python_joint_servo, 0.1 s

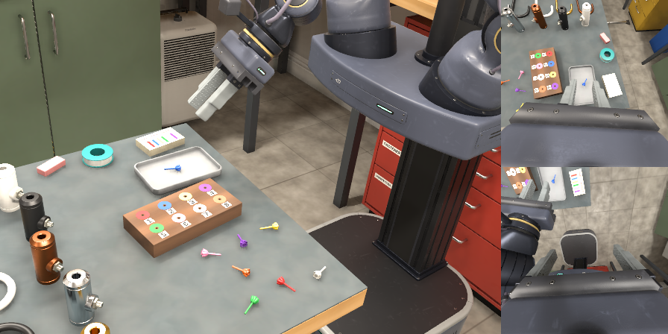R joints -23 21 4 91 -20 78 32, 433 -105 277, 0 0 -100, 0 -100 0, 110. L joints -55 52 -41 106 -31 -4 48, 569 10 123, 67 -14 -73, -20 -98 0, 30. Torso joints 502. Camera 985 688 551, -51 -65 -56, -82 57 8
right.servo_j([-0.395, 0.367, 0.065, 1.583, -0.343, 1.366, 0.558])
right.gripper.move(0.110)
left.servo_j([-0.952, 0.909, -0.715, 1.844, -0.533, -0.063, 0.835])
left.gripper.move(0.030)
torso.move(0.502)

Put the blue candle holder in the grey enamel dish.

finish()
